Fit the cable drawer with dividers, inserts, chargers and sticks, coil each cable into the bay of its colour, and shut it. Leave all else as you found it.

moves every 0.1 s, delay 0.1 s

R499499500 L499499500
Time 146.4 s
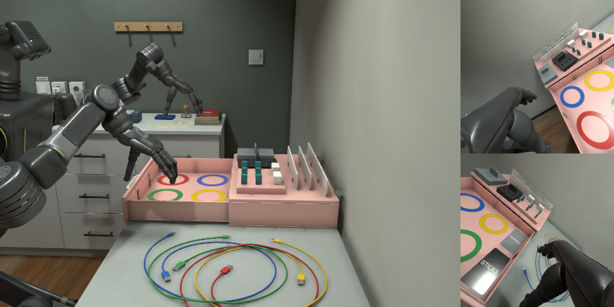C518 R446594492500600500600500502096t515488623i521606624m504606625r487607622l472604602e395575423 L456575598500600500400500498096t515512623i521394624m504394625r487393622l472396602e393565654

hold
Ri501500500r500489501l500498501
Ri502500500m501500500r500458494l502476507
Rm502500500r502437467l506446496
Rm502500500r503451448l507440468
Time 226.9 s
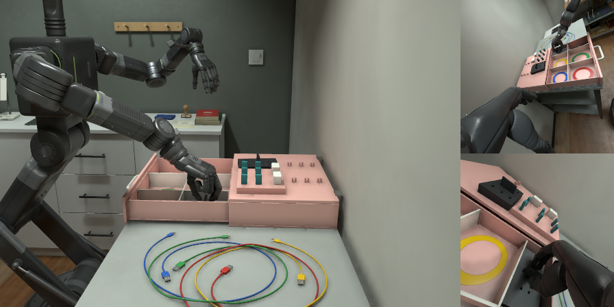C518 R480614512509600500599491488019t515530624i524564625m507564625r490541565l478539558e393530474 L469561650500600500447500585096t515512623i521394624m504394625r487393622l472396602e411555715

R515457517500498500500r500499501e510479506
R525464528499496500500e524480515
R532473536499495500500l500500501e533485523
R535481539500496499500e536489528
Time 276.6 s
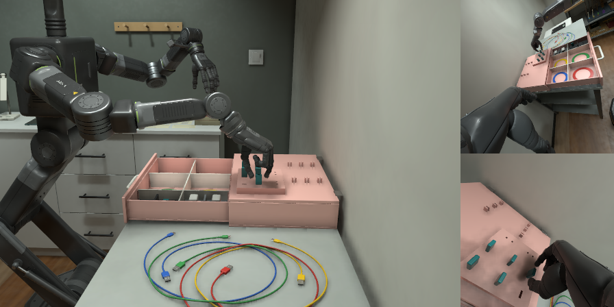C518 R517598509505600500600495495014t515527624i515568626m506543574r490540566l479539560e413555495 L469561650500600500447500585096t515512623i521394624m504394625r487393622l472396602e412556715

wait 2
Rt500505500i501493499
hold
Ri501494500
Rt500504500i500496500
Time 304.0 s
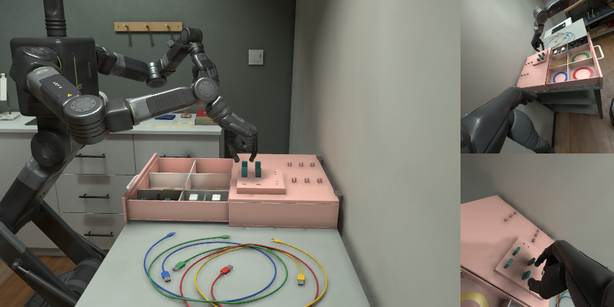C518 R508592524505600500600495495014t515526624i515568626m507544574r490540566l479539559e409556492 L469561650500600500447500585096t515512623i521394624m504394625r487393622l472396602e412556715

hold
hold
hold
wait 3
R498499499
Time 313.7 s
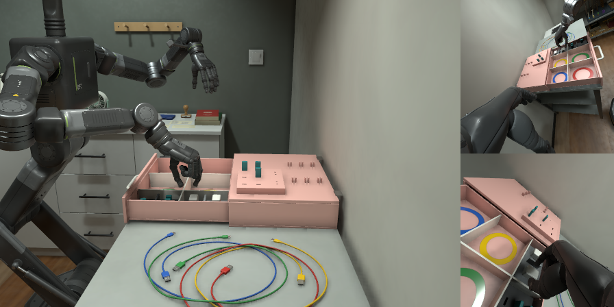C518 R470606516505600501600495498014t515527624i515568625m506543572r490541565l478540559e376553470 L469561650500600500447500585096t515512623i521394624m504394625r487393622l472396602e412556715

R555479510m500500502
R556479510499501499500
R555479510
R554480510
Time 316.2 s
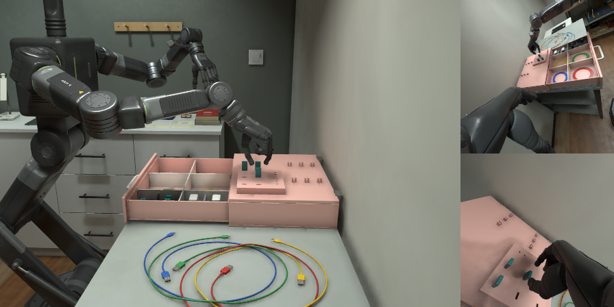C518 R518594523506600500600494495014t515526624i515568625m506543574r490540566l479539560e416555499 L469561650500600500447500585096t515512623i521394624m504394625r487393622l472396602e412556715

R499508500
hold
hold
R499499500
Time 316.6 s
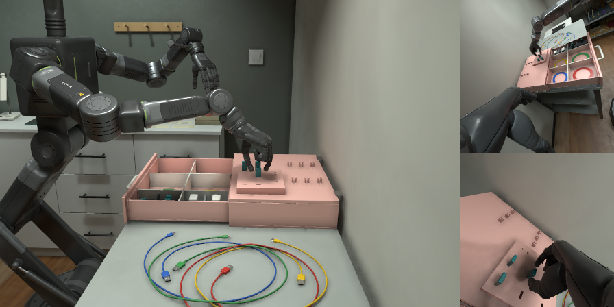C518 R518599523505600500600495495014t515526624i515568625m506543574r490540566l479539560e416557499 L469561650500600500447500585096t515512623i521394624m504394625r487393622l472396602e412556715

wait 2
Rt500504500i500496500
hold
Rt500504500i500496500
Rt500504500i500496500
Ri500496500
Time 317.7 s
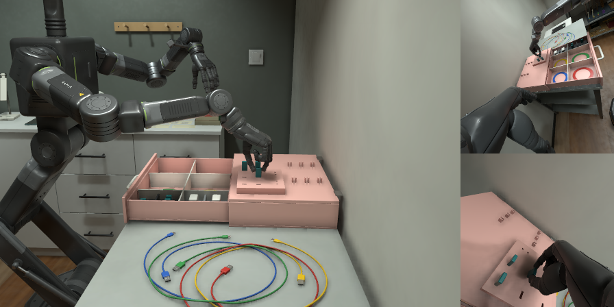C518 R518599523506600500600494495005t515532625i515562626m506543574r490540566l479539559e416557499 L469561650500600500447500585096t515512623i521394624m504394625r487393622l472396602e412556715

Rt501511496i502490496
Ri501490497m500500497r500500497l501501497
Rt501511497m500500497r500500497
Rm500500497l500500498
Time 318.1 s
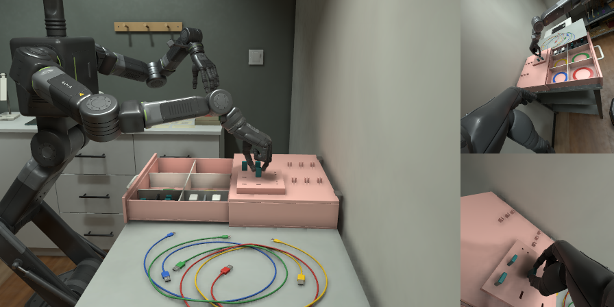C518 R518599523506600500600494495004t515533624i516560625m506544571r490540563l479539556e416557499 L469561650500600500447500585096t515512623i521394624m504394625r487393622l472396602e412556715

Rm500500497r500500497l500500498
hold
Rm500500497r500501497l500501498
R499495499
R499489500m500500497l500501498
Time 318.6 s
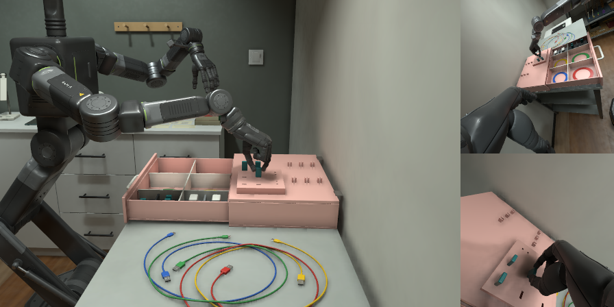C518 R518599523506600500600494495004t515534624i516561625m506544567r490540559l478540553e416557499 L469561650500600500447500585096t515512623i521394624m504394625r487393622l472396602e412556715

R491484499
R476482497m500501498r500501499l500501499
R460488494
R447497493500499500500
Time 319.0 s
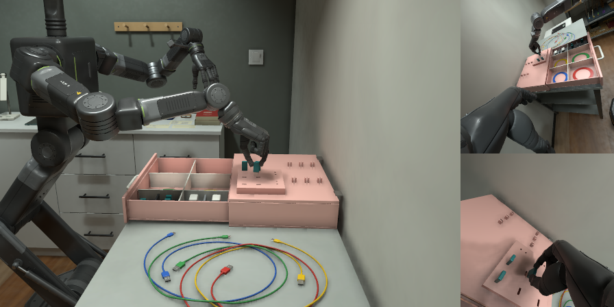C518 R514594523506600500600494495004t515534624i515561625m507544564r490541557l478541551e414555496 L469561650500600500447500585096t515512623i521394624m504394625r487393622l472396602e412556715

R440506492r500502499
R439509492500499501500
R439510493500499501500
R440509493
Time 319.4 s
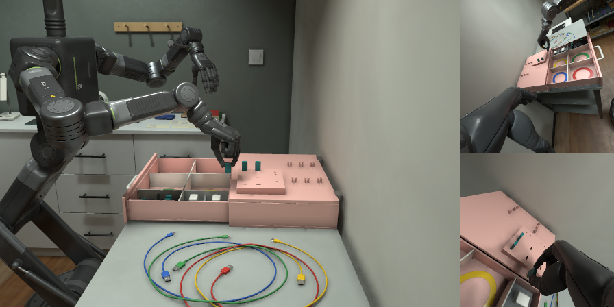C518 R490595519506600499600494496004t515534624i515561625m507545563r490543556l478542551e393555478 L469561650500600500447500585096t515512623i521394624m504394625r487393622l472396602e412556715

R439509493
R439509493500499501500
R438509493
R439509493501498501500
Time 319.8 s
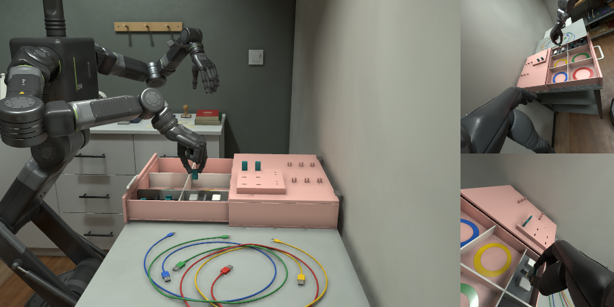C518 R466599517506600499600494497004t515534624i515561625m507545563r490543556l478542551e373549469 L469561650500600500447500585096t515512623i521394624m504394625r487393622l472396602e412556715

R441509493
R444510493
R454513495
R467518497500499500500
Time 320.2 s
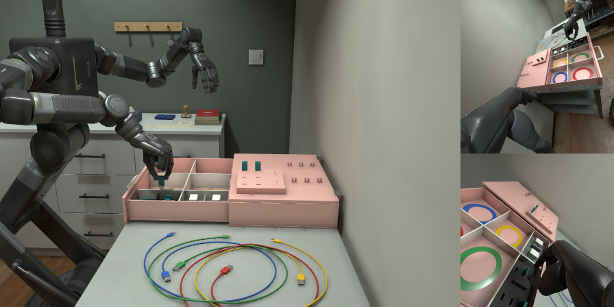C518 R446602514506600500600494498004t515534624i515561625m507545563r490543556l478542551e360538465 L469561650500600500447500585096t515512623i521394624m504394625r487393622l472396602e412556715

R481520498
R492519499
R498514499
hold
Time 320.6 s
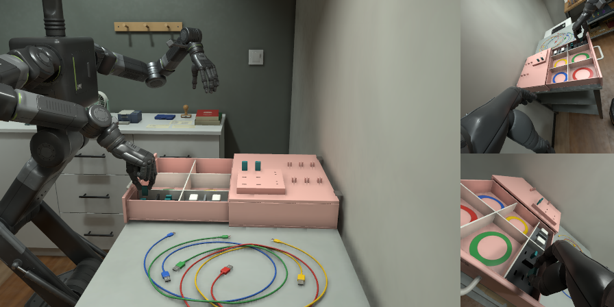C518 R437610513506600500600494499004t515534624i515561625m507545563r490543556l478542551e355534464 L469561650500600500447500585096t515512623i521394624m504394625r487393622l472396602e412556715

hold
R500499501
hold
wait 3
R501499501
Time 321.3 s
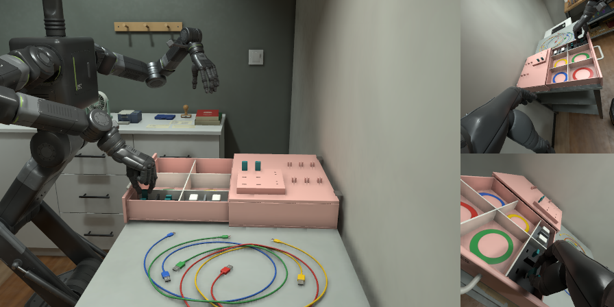C518 R437612513506600500600494499004t515534624i515561625m507545563r490543556l478542551e355535464 L469561650500600500447500585096t515512623i521394624m504394625r487393622l472396602e412556715

hold
hold
hold
Rt500510497l501499501
hold
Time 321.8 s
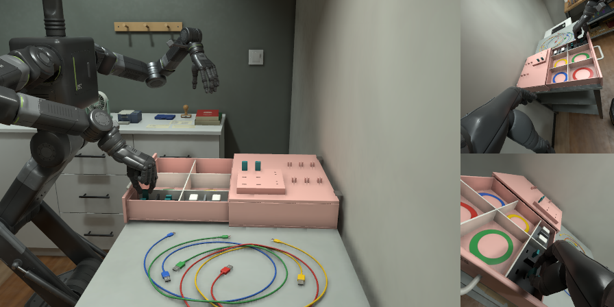C518 R437612513506600500600494499004t515534624i515561625m507545563r490543556l478542551e355535464 L469561650500600500447500585096t515512623i521394624m504394625r487393622l472396602e412556715

hold
Rt501510497l501499501
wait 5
R500500501500501500500
R499502501
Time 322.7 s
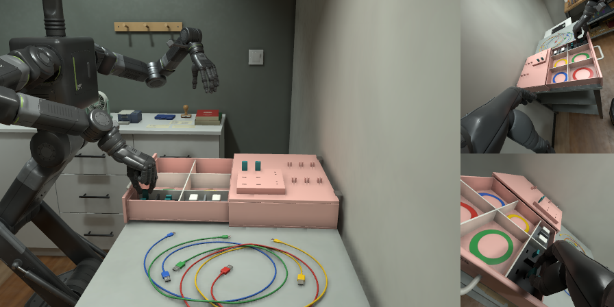C518 R437612513506600500600494499004t515534624i515561625m507545563r490543556l479540552e355535464 L469561650500600500447500585096t515512623i521394624m504394625r487393622l472396602e412556715

R499504501
R499505501500501500500
R500506500
R500506500
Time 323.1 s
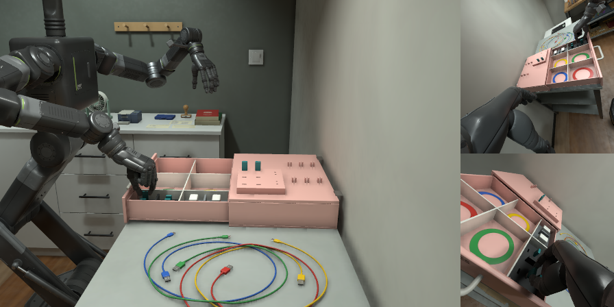C518 R437614514506600500600494498004t515534624i515561625m507545563r490543556l479540552e356536464 L469561650500600500447500585096t515512623i521394624m504394625r487393622l472396602e412556715

R500505500
R500505501
R500504500
hold
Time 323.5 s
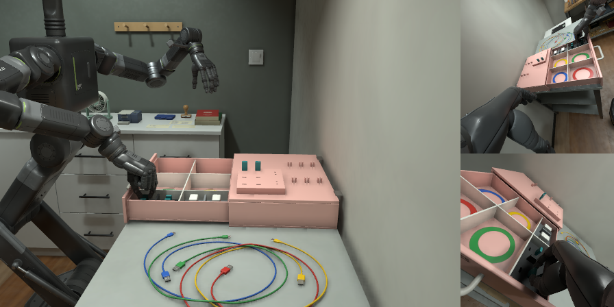C518 R437616514506600500600494498004t515534624i515561625m507545563r490543556l479540552e357537464 L469561650500600500447500585096t515512623i521394624m504394625r487393622l472396602e412556715

hold
hold
R501499501t501506499i501494499l500499501
R502498501t500501500i500499500l500500501
Rt500499500i500501500l500501500
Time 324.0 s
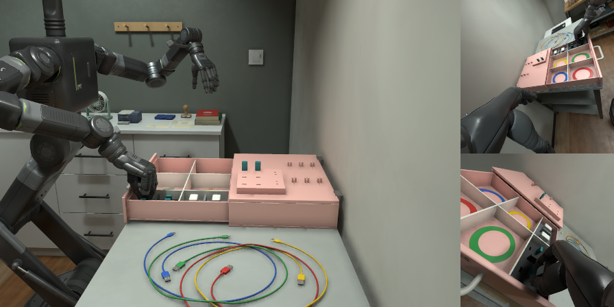C518 R437616513506600500600494497005t515533624i516561625m507545563r490543556l479539553e357538464 L469561650500600500447500585096t515512623i521394624m504394625r487393622l472396602e412556715

R501499500t500499500i500502500l500501500
Rt500498500i500502500
hold
hold
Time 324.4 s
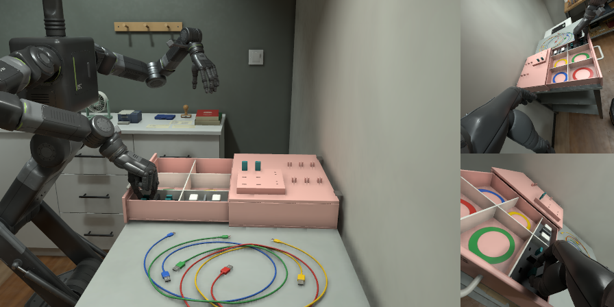C518 R437616513506600500600494497008t515531624i515563625m507545563r490543556l478540553e357538464 L469561650500600500447500585096t515512623i521394624m504394625r487393622l472396602e412556715

Rt500498500m500500502r500498503l501499502
Ri499501500m500499507r500499503l501498503
R500496500t500496500i499503500m500499505r500498506l501499505
R500490500i500503500r500499504l500500504
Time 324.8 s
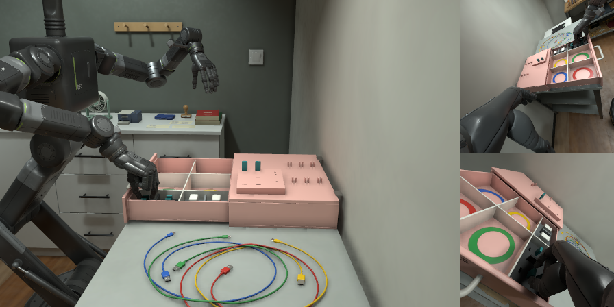C518 R437616513506600500600494497010t515529624i515564626m507544566r490542558l479539554e357538464 L469561650500600500447500585096t515512623i521394624m504394625r487393622l472396602e412556715

R508485503m500499504
R522484508r500500502l500500502
R537484514500501500500m500499503
R547485517m500500502r500500502
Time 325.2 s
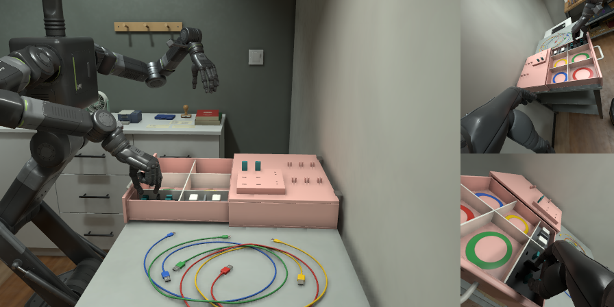C518 R441611514506600500600494497014t514526624i515567626m507543572r490541563l478539559e358539465 L469561650500600500447500585096t515512623i521394624m504394625r487393622l472396602e412556715

R552485518r500500502
R553485518m500501501
R553484519500501500500m499501501r500499501
R553484519
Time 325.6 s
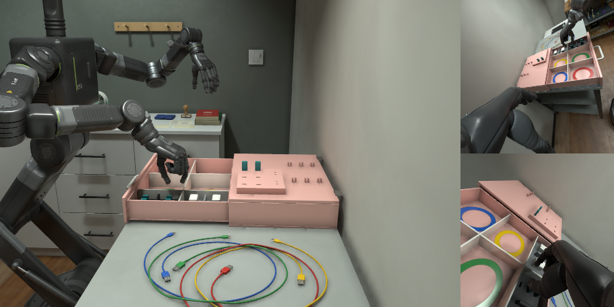C518 R460606521505600500600495497014t514526624i515568626m507543573r490541565l479539560e374552469 L469561650500600500447500585096t515512623i521394624m504394625r487393622l472396602e412556715

R552484519
R552484518
R552484518
R552484518499501499500
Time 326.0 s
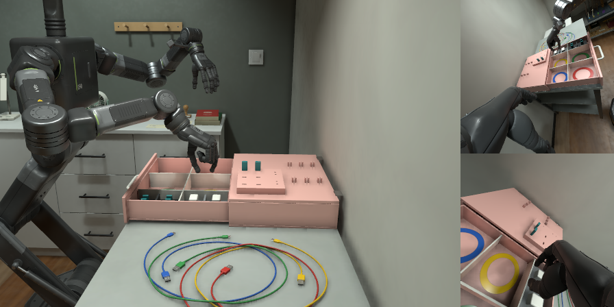C518 R482600528505600500600495496014t514526624i515568626m506543574r490540566l479539560e393559480 L469561650500600500447500585096t515512623i521394624m504394625r487393622l472396602e412556715

R549485517
R545486516
R536489513
R524492509
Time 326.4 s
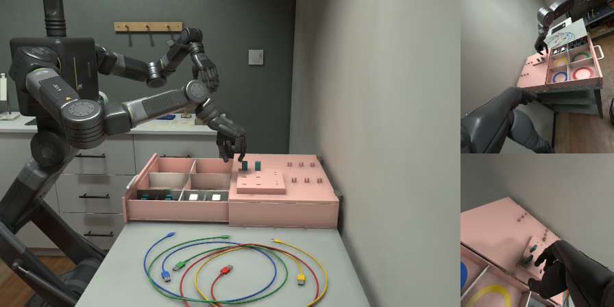C518 R502595535505600500600495495014t514526624i515568626m506543574r490540566l479539560e409558493 L469561650500600500447500585096t515512623i521394624m504394625r487393622l472396602e412556715

R513495504
hold
hold
hold
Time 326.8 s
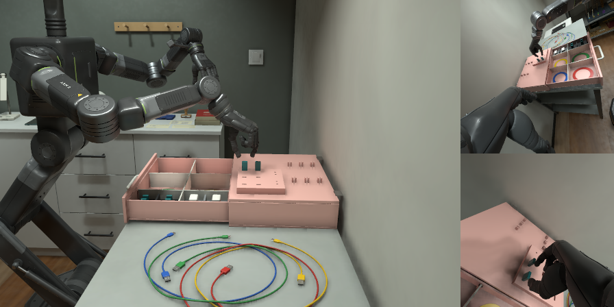C518 R509593537505600499600495495014t514526624i515568626m506543574r490540566l479539560e415557498 L469561650500600500447500585096t515512623i521394624m504394625r487393622l472396602e412556715

R499499500
hold
R499502500
R498508500
R497513500500501500500
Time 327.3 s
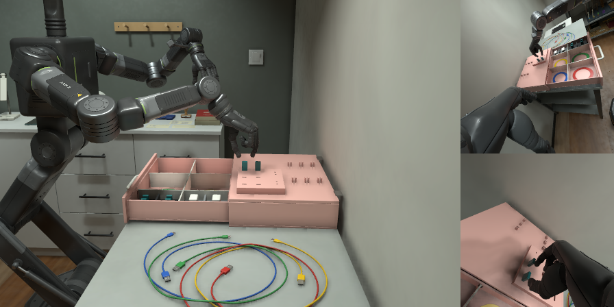C518 R509593537505600499600494495014t514526624i515568626m506543574r490540566l479539560e415557498 L469561650500600500447500585096t515512623i521394624m504394625r487393622l472396602e412556715

R498515500
R498511500
R499506500
hold
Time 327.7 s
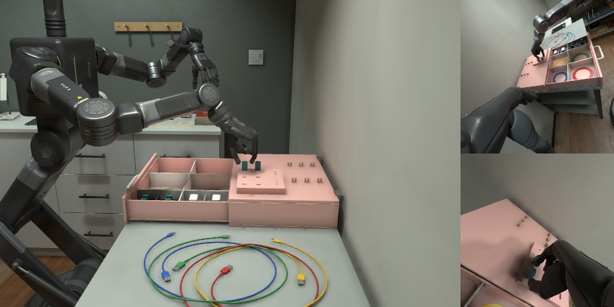C518 R508599537505600499600495494014t514526624i515568626m506543574r490540566l479539560e414559498 L469561650500600500447500585096t515512623i521394624m504394625r487393622l472396602e412556715

hold
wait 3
R498498499
hold
hold
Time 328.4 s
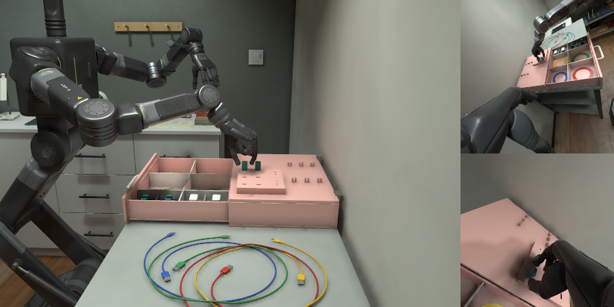C518 R508599537505600499600495494014t514526624i515568626m506543574r490540566l479539560e414559498 L469561650500600500447500585096t515512623i521394624m504394625r487393622l472396602e412556715

hold
Rt501503500i500497500
Rt501505500i500494500
Rt500505500
Rt500504500i500494500
Rt500504500i501494500
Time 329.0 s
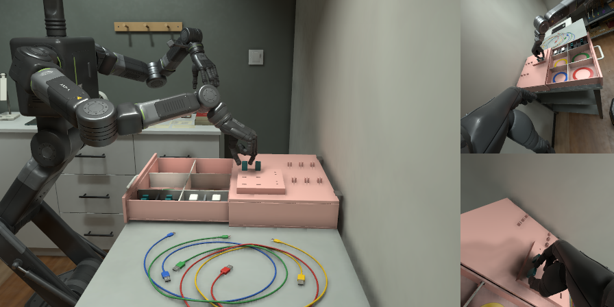C518 R508599537505600499600495494008t515530624i516563626m506543574r490540566l479539560e414559498 L469561650500600500447500585096t515512623i521394624m504394625r487393622l472396602e412556715

Rt500502500i500495500
Rt500504499i500495498
Rt501509497i501491496m500500497r500501498l500501498
Rt501513496i502488495r500500497l501500497
